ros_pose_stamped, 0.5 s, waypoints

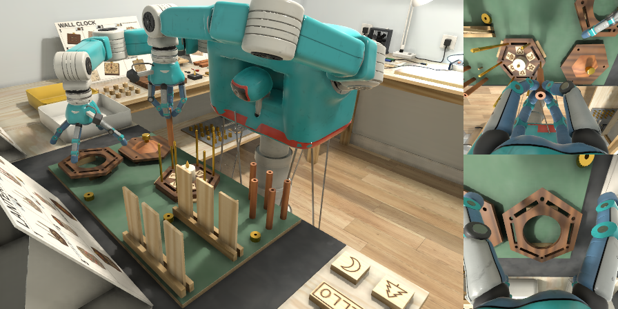R 531 -200 86, -1 0 -100, 72 -70 0, 126, tips 0 -94 109, 94 0 110, 0 94 110, -94 0 110. L 382 -39 194, 0 1 -100, 72 -70 0, 11, tips 0 12 123, 12 0 124, 0 -12 123, -11 0 123. Base. Camera 836 662 524, -61 -63 -48, -73 68 2
right_pose: {position: {x: 0.5311, y: -0.2004, z: 0.0858}, orientation: {x: -0.922, y: -0.388, z: 0.006, w: 0.000}}
right_gripper: {position: 0.1261}
right_thumb: {thumb_x: 0.0000, thumb_y: -0.0936, thumb_z: 0.1087}
right_index: {index_x: 0.0940, index_y: 0.0000, index_z: 0.1097}
right_middle: {middle_x: 0.0000, middle_y: 0.0940, middle_z: 0.1097}
right_ring: {ring_x: -0.0940, ring_y: 0.0000, ring_z: 0.1097}
left_pose: {position: {x: 0.3818, y: -0.0389, z: 0.1941}, orientation: {x: -0.922, y: -0.388, z: -0.003, w: 0.002}}
left_gripper: {position: 0.0109}
left_thumb: {thumb_x: 0.0000, thumb_y: 0.0123, thumb_z: 0.1231}
left_index: {index_x: 0.0125, index_y: 0.0000, index_z: 0.1235}
left_middle: {middle_x: 0.0000, middle_y: -0.0120, middle_z: 0.1230}
left_ring: {ring_x: -0.0115, ring_y: 0.0000, ring_z: 0.1233}
base: {forward: 0.0000, left: 0.0000, turn_left: 0.000}

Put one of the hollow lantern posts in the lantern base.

right_pose: {position: {x: 0.5313, y: -0.2002, z: 0.0859}, orientation: {x: -0.922, y: -0.388, z: 0.006, w: 0.000}}
right_thumb: {thumb_x: 0.0000, thumb_y: -0.0938, thumb_z: 0.1082}
right_index: {index_x: 0.0943, index_y: 0.0000, index_z: 0.1093}
right_middle: {middle_x: 0.0000, middle_y: 0.0944, middle_z: 0.1093}
right_ring: {ring_x: -0.0943, ring_y: 0.0000, ring_z: 0.1093}
left_pose: {position: {x: 0.3815, y: -0.0392, z: 0.1291}, orientation: {x: -0.922, y: -0.388, z: -0.002, w: 0.001}}
left_gripper: {position: 0.0000}
left_thumb: {thumb_x: 0.0000, thumb_y: 0.0098, thumb_z: 0.1219}
left_index: {index_x: 0.0076, index_y: 0.0000, index_z: 0.1214}
left_middle: {middle_x: 0.0000, middle_y: -0.0084, middle_z: 0.1213}
left_ring: {ring_x: -0.0072, ring_y: 0.0000, ring_z: 0.1213}
